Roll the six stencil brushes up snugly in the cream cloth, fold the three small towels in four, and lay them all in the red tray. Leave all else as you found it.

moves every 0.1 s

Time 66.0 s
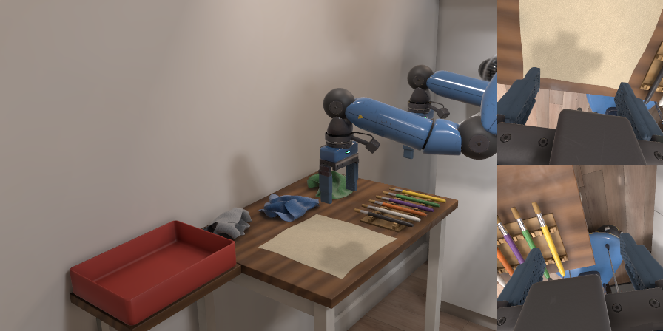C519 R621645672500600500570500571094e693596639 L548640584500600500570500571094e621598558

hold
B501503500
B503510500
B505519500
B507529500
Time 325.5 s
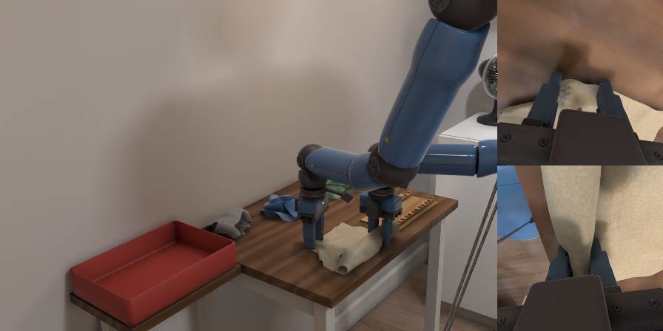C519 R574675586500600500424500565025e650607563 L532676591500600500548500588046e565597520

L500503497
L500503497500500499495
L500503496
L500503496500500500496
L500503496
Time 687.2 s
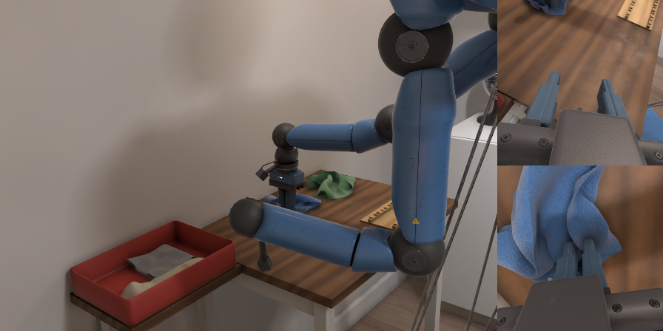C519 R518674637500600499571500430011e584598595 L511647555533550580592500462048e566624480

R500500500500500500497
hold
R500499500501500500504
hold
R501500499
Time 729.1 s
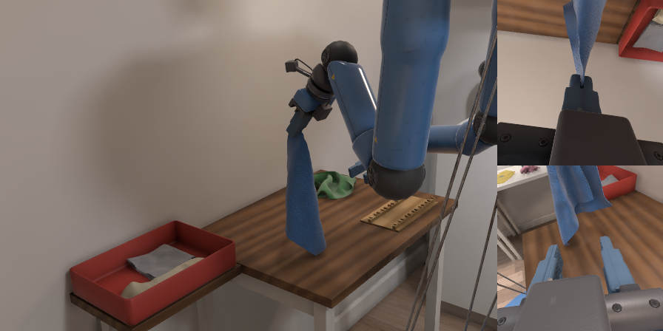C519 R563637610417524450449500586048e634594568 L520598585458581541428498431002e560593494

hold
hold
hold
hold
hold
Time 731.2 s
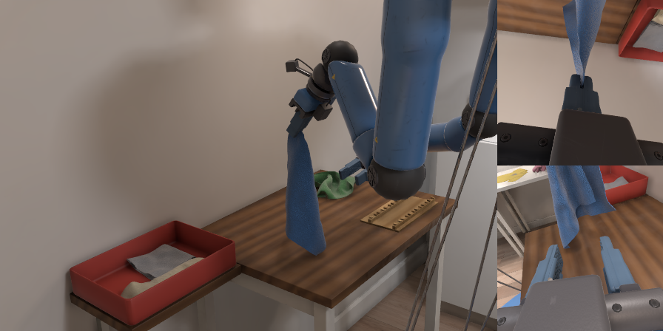C519 R556639610423522440439500579048e629592578 L520598584458581541428498431002e560593494

R475504503500487501500
R477504502499488501496
R480503502499490500500
R483503502500492500500
R485502501500492500500
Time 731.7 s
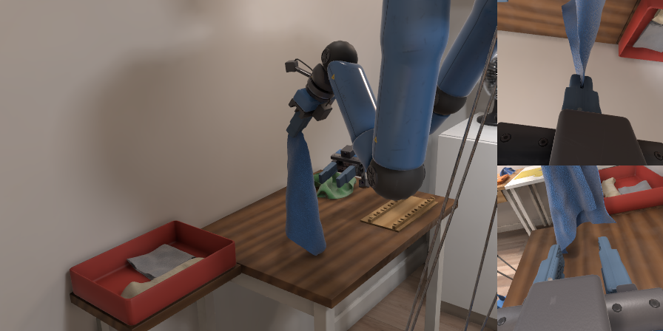C519 R544641612437520425424500565044e614581600 L519598585458581541428498431002e560593494

R491501500500495500500
hold
hold
hold
hold
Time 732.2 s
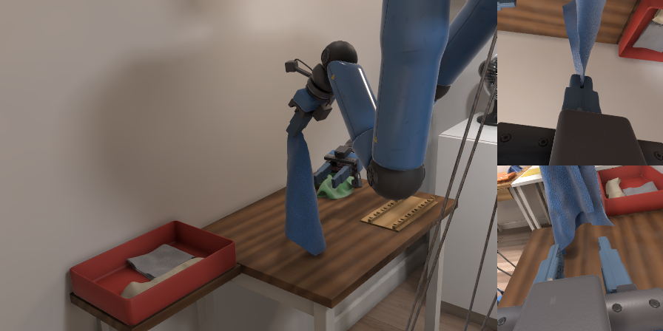C519 R542641612440520423421500561044e608575607 L520598585458581541428498431002e560593494

hold
hold
hold
hold
hold
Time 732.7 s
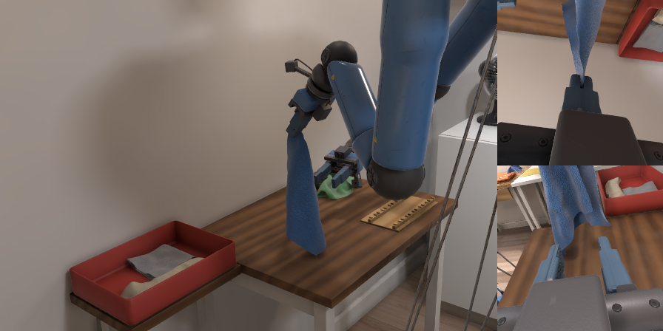C519 R542641612440520423421500561044e608575607 L519598585458581541428498431002e560593494

hold
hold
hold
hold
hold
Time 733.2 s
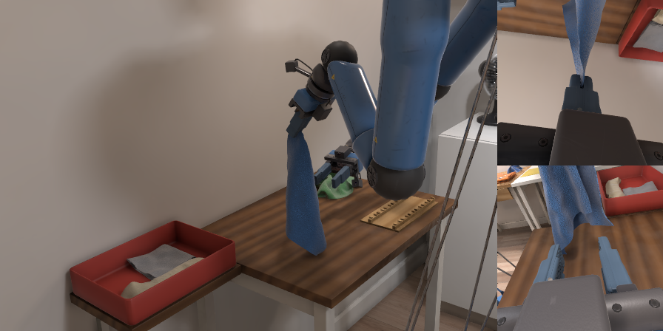C519 R542641612440520423421500561044e608576607 L519598585458581541428498431002e560593494

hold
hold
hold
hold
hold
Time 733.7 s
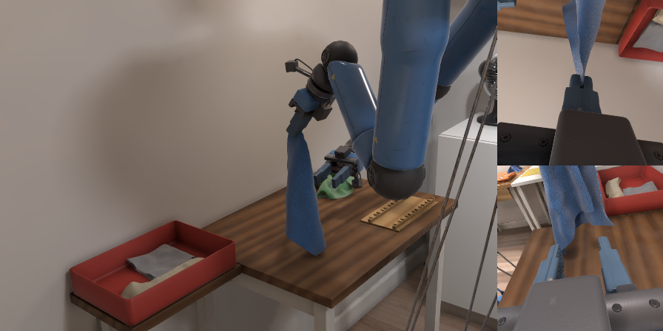C519 R542641612440520423421500561044e608576607 L520598585458581541428498431002e560593494

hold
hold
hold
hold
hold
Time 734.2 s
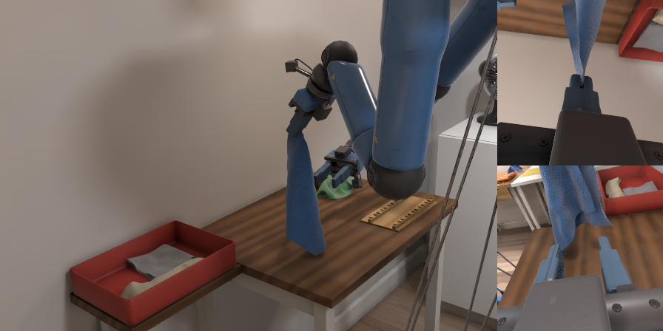C519 R542641612440520423421500561044e608575607 L520598585458581541428498431002e560593494

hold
R503498497500499500500 L505497497499501500500
R506495494499498501497 L511495494499502501500
R508494492499497501500 L514494493499503502500
R508494492499497501500 L513494493
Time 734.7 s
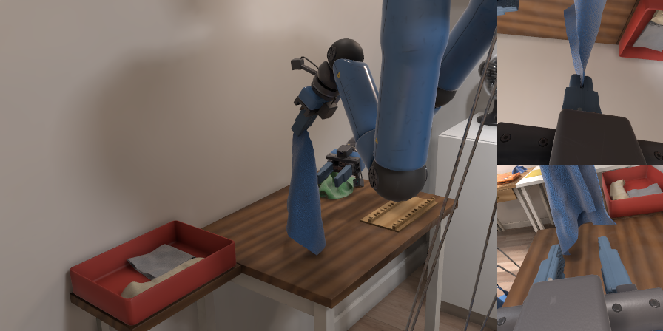C519 R544640610442519421419500559041e611579602 L523597583458581541426496433002e560593493

R508495492499497501500 L513494493500502501500
R507495493499497500500 L512495494499502502500
R507494493499497500500 L512495494499502502500
R507495492499497501497 L512495493499502501500
R507495493499498501500 L513494493499502501500
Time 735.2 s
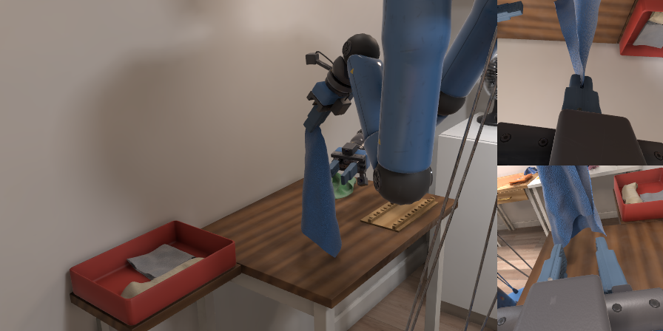C519 R548637606446518418417500555038e614583597 L529594579457580542424493435002e562594490

R508494493498497501500 L513494493499502501500
R508494493498497501500 L513494493500503501500
R507495493499497501500 L513495493499503502500
R507495493499497500500 L512495493499502502500
R507495493499498500497 L511495494499502501500
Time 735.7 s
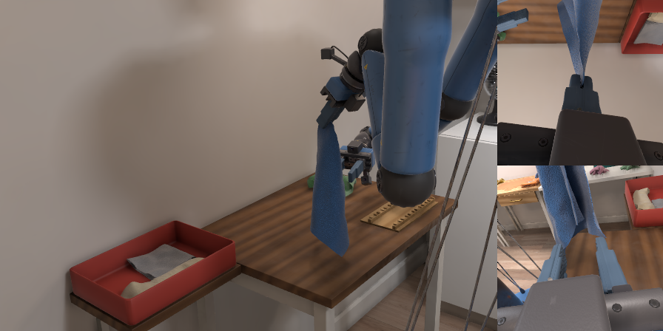C519 R552634602450515414413500550038e617585593 L537591575456579543422490439002e562594487

R504497495 L507497497
R501499499500499501500 L503499499
R500500500
hold
hold
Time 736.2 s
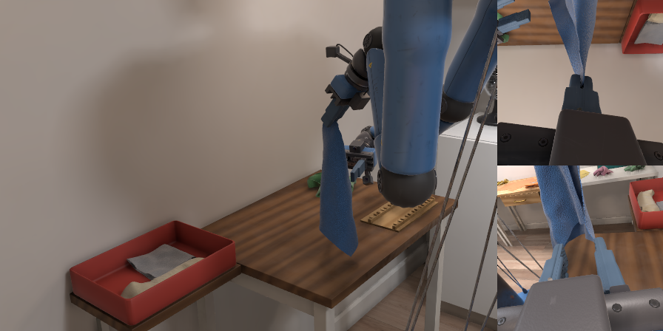C519 R553633601451514414413500549035e618586592 L539590574457579543421489440002e563594487

hold
hold
hold
hold
hold
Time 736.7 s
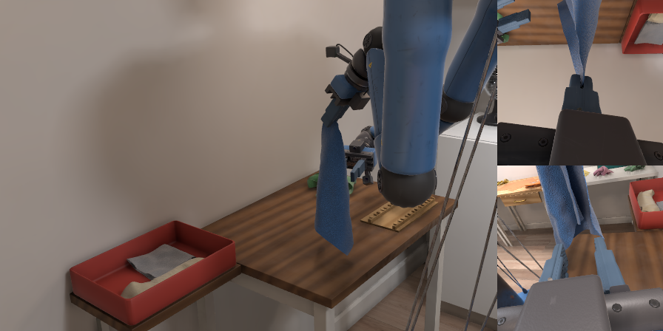C519 R553633601451514414413500549035e618586592 L539590574457579543421489440002e563594487

hold
hold
hold
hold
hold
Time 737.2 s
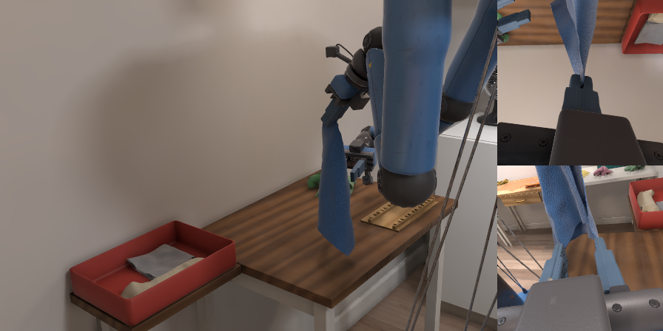C519 R553633601451514414413500549035e618586592 L539590574457579543421489440002e563594487

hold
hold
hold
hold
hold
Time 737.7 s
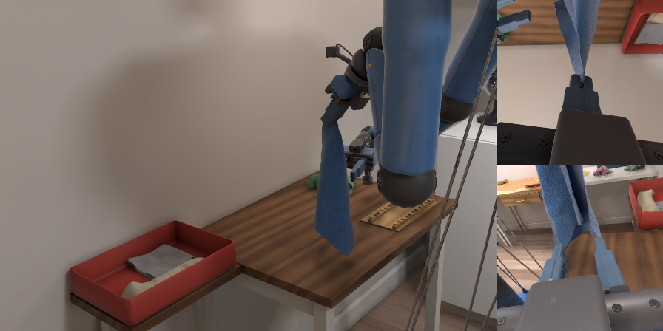C519 R553633601451514414413500549035e618586592 L539590574457579543421489440002e563594487

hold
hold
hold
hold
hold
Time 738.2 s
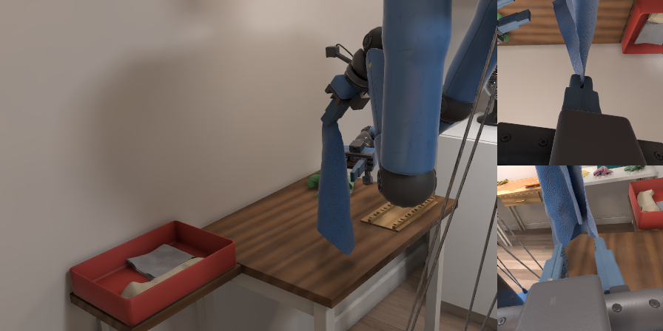C519 R553633601451514414413500549035e618586592 L539590574457579543421489440002e563594487

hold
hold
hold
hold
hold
